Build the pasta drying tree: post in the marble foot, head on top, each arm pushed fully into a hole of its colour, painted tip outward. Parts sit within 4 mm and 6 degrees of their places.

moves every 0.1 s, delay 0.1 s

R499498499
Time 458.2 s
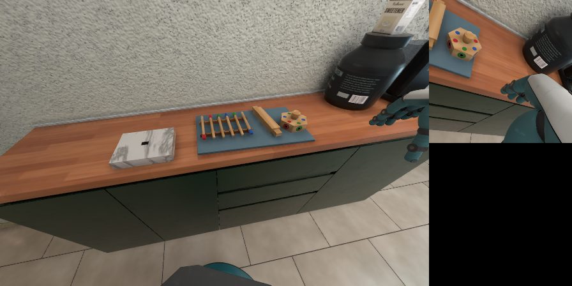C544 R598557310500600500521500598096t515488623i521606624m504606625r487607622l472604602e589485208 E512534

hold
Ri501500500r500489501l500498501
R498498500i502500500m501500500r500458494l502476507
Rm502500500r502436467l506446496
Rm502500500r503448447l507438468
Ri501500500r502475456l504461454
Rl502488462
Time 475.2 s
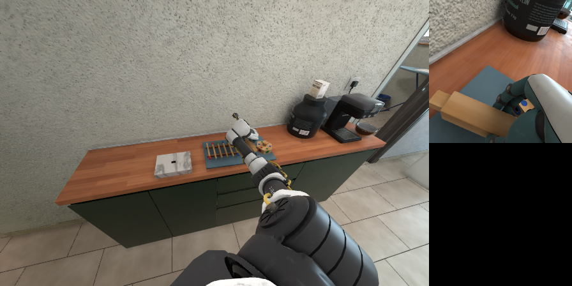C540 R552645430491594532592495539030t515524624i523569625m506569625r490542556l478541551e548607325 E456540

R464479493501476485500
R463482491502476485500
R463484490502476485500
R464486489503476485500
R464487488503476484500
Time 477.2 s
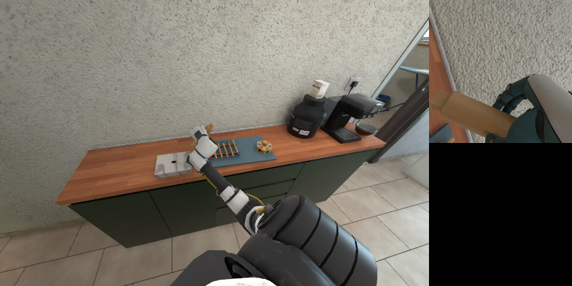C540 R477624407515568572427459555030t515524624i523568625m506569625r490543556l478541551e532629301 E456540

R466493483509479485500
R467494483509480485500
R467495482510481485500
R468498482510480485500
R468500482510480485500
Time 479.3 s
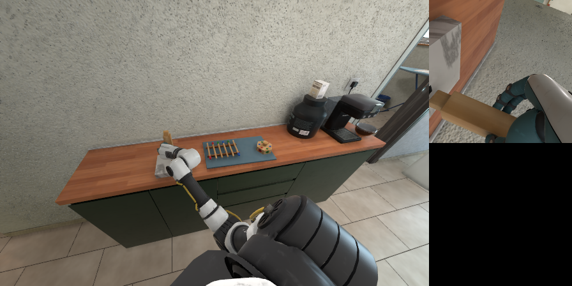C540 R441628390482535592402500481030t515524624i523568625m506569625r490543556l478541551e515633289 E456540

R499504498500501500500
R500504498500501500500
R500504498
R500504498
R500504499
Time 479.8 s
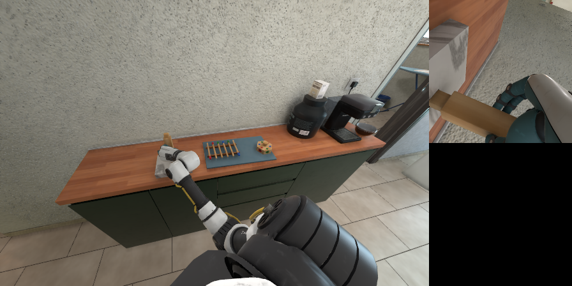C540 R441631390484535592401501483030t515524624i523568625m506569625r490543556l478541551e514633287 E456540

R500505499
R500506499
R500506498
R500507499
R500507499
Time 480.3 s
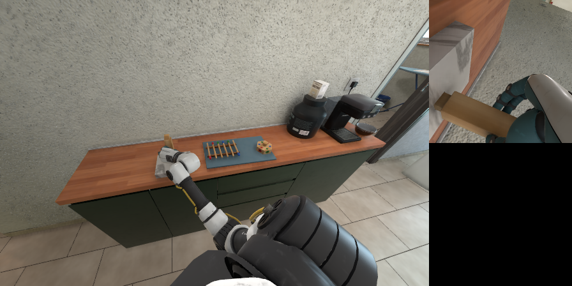C540 R441634390484535592401500483030t514524624i523568625m506569625r490543556l478541551e515634287 E456540

R500507499
R500507499
R499507499
R499507499
R500507499
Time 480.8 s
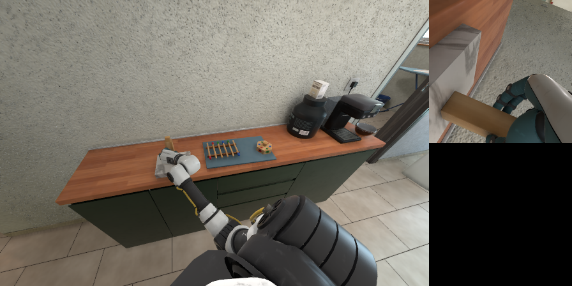C540 R441637390484535592401500483030t514524624i523568625m506569625r490543556l478541551e515634287 E456540

R500507499
R500507499
hold
Rt506531489
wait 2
R500505499
R500503499
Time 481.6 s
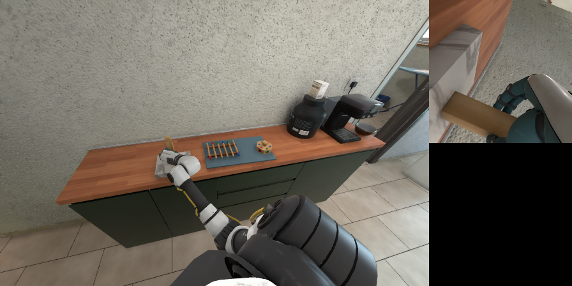C540 R441637391484534593401500483030t513524624i523569625m505569625r490543556l478541551e515634287 E456540

R499502499498500498500
R499501499t504524493i499488497m500490497
Rt501508498i500496499m500496499
R500501498t499499500i500501500m500501500
Rt500497500i500503500m500503500
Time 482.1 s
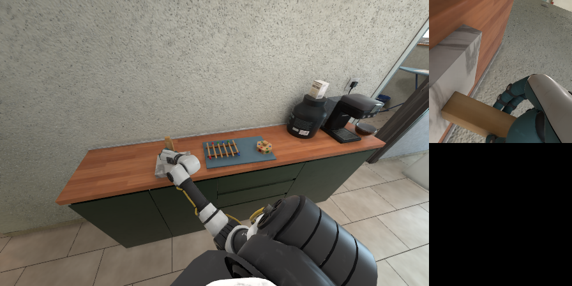C540 R441637390484535592401501483032t514522624i523570625m505570625r490543556l478541551e515634287 E456540

Rt500496500i500505500m500505500
Rt501490500i500510500m500511500r500498504l500499504
Rt501492500i501508500m501508500r500499504l500499503
Rt501496500i501504500m501504500r500498507l501498506
Rr500500504l501500503
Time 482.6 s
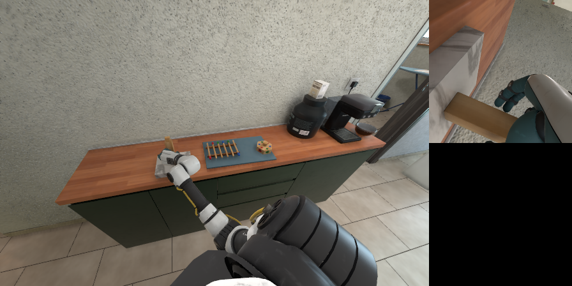C540 R442638390484536592401501483051t514514624i523579625m506580625r490542559l478540554e515634286 E456540

Rr500500504l500500503
Rr500500502l500500502
Rr500500502
hold
Rr500500501l501500501
Rr500499501
hold
Rr500499501l500500501
hold
R499499499
hold
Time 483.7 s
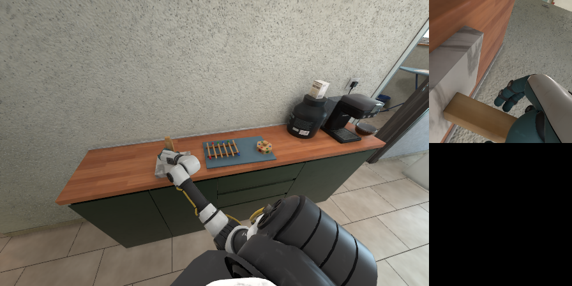C540 R441638390484536592401501483050t515514624i524579626m506579625r490540566l478539560e515634286 E456540

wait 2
R501497494t501504500i500498500m500499500
R503494487t501512499i499494499m500494499r500500498l501500498
R510491478498502501500t500505500i500497500m500498500r501500500l501500500
R518489474496504502500t501513498i499493499m500493499r500501498l501500498
R532490478492510504500t500496501i500501501m500501501r500500501l500500501
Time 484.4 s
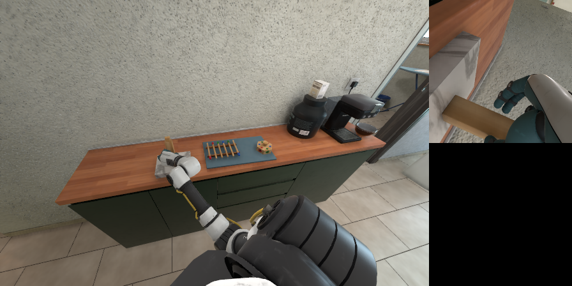C540 R443636385485536592401501484038t515522624i523575625m506575625r490540565l479539559e516635282 E456540

R544492487488516506500i500502500
R549493496487519508500t499492501
R548493502487520509500m500501500
R545495508488521509500
R543495512489522509500
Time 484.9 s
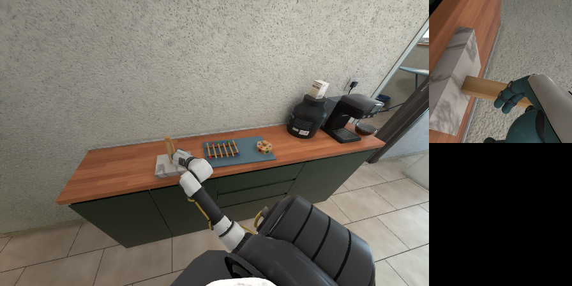C540 R464634380502553585401488510043t515518625i523576625m506576626r490540566l479539559e529637278 E456540

R542496518490523509500
R541497523491524509500
R542498528491525510500
R544498531492526510500
R546498532493526510500
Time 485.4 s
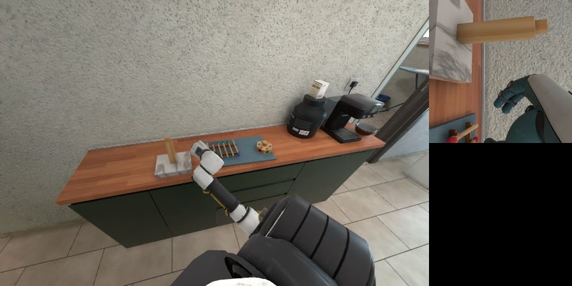C540 R490633391525571566419477554044t515518624i523576625m506576625r490540566l479539559e548630294 E456540

R547498532494526510500
R548497531494527510500
R547497528494527511500
R548498525495527511500
R548498523495526511500
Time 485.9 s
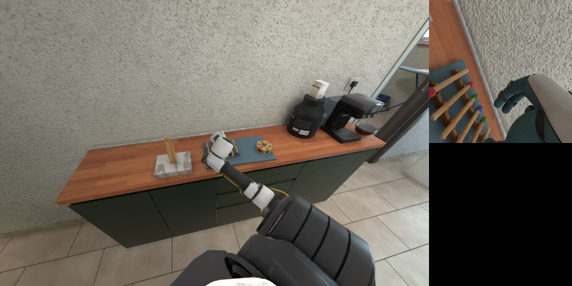C540 R512633405536582545453474584044t515518624i523576625m506576625r490540566l479539559e558621305 E456540

R549498522496527511500
R548499520496526511500
R548501518496526512500
R548500516496526512500
R550499516496526512500
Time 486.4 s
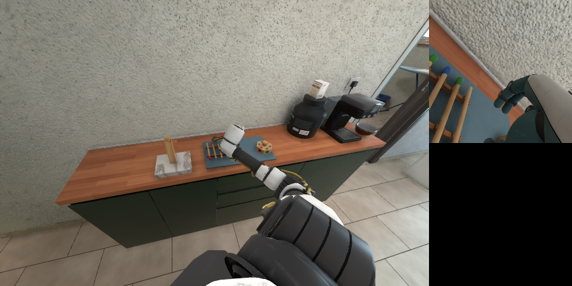C540 R537634415533592522501477597044t515518624i523576625m506576625r490540566l479539560e566608315 E456540

R550499516497526511500
R552498515498526512500
R552498513498525512500
R550497511499524512500
R544499508500521511500
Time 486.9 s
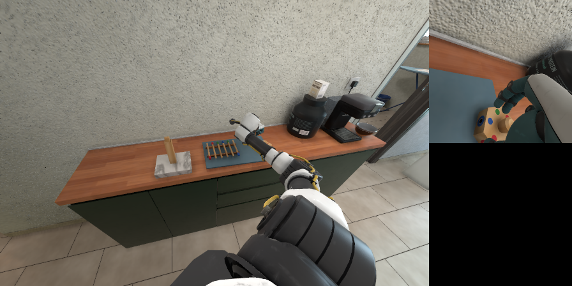C540 R563635422518598504548488587044t515518624i523576625m506576625r490540566l479539560e570597322 E456540

R539503504500519510500
R532507501500516509500
R521510499500511506500
R509510498
R502506497500501500500
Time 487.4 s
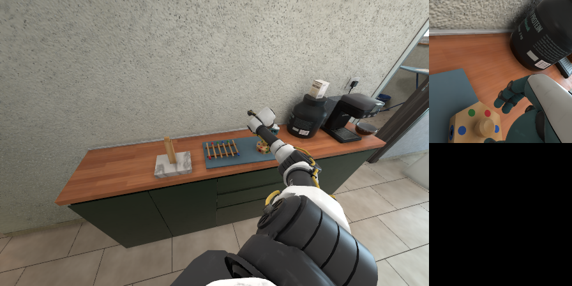C540 R581638425501600500574499568044t515518624i523576625m506576625r490540566l479539560e568592326 E456540

hold
R499498498
hold
hold
R499502498
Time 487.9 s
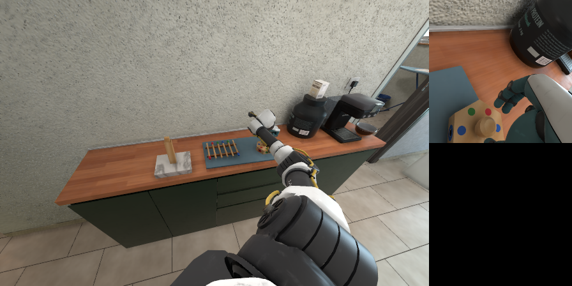C540 R582640425501600500574500567044t515518624i523576625m506576625r490540566l479539560e567593326 E456540

R499508498
R499514498500501500500
R499517498
R499516498
R499511498t500506500i500496500m500495500
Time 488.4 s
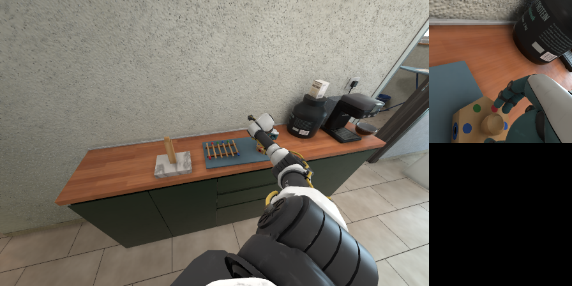C540 R581647425500600500575500566044t515518624i523576625m506576625r490540566l479539560e563597326 E456540

R500505498
Ri500496500m500495500
Rt500505500i500496500m500495500
Rt500504500i500496500m500495500
Rt500504500i500496500m500495500
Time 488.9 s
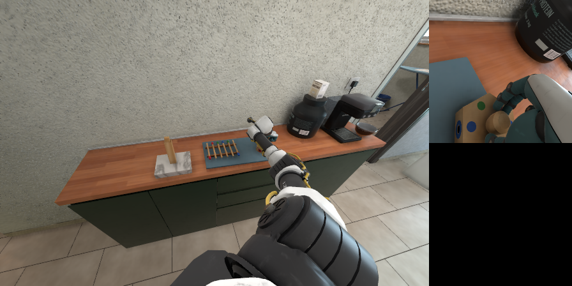C540 R581649425500600500575500566031t515525625i523571625m506569625r490540566l479539560e562597326 E456540

Rt500499500i500496500m500495500
Ri500496500m500499500
Ri500496500
Ri500496500
R499497497i500495500
Rt500505499i500499500m500497499
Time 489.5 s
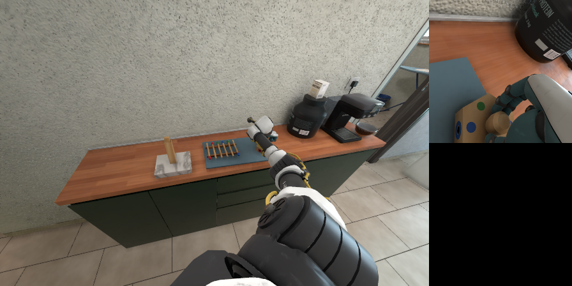C540 R582649425501600500575500566027t515524625i524565625m506566626r490540566l479539560e562597326 E456540

R499498497t501510498i500498499m500495498r500501498l500500498
Rt501509498i500499499m500496499r500500497
Rt501509498i499497499m500496499l501500497
Rt500509498i499496499m500495499r500500497
R499494498t500510498i499495499m500494498r500500497l501501498
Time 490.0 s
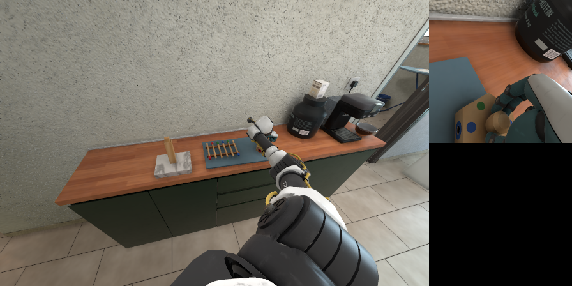C540 R581649425501600500575500566024t515526624i524565625m506565625r490540563l479539557e563597326 E456540

R499489498l501500498
R497479498500498500500r500500497l500500498
R491468499499496501500l500500498
R478461500498490501500t501511498r500501497l500500498
R460462500496482501500t501513497i499494498m499494498l500501498
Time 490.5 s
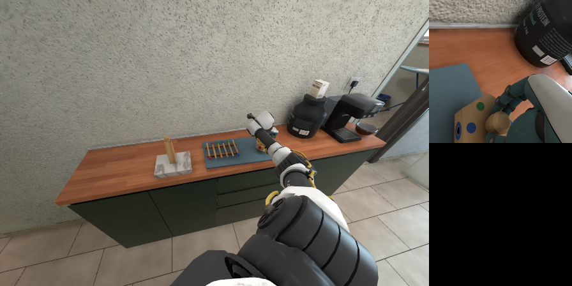C540 R579641425500600499572501569024t515526624i524564625m507565625r490540559l479540554e566595325 E456540

R446467498495476500500t501514497m499493498r500501498l500501498
R441470497495473500500t501515496i499493498m499492497
R441474495495471500500r499501499l500501499
R442476494495470501500m500493497l500501499
R443477492496471501500r500501499
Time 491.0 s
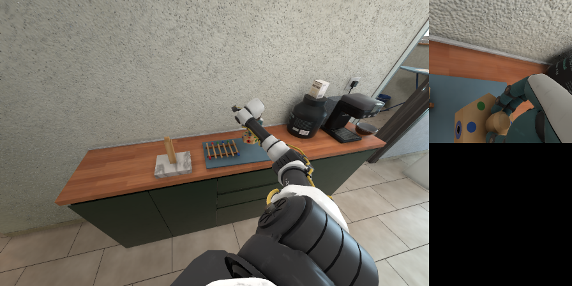C540 R549625424503599490530508595023t515526624i524564625m506564625r490542557l478542551e563593328 E456540

R444477491498471501500
R443477488498471501500
R444477487498471502500
R444477487498471503500
R445476487499471503500
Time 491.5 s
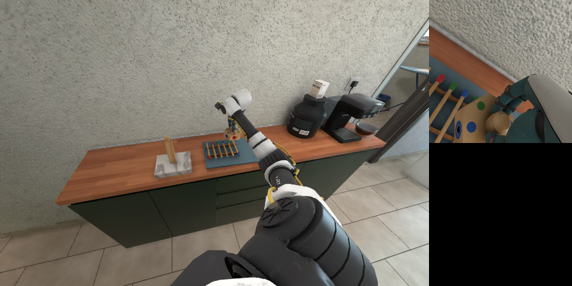C540 R524616419506599489485512598023t515526624i524564625m506564625r490542556l478542551e554595331 E456540

R445475485499471503500
R444474484500471503500
R445474483500471503500
R446473483500471503500
R446473482500470503500
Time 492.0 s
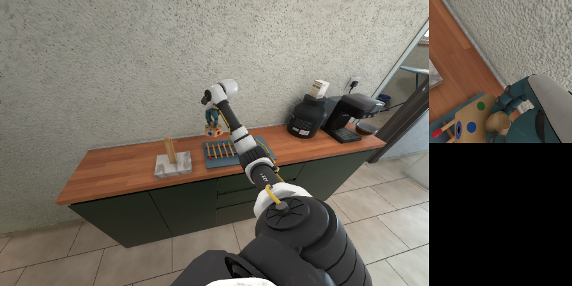C540 R496604412506599491438511578023t515526624i524564625m506564625r490542556l478542551e536595335 E456540

R448474481500471503500
R449476480501471503500
R449478480501471503500
R449481479501471503500
R449484478502472503500
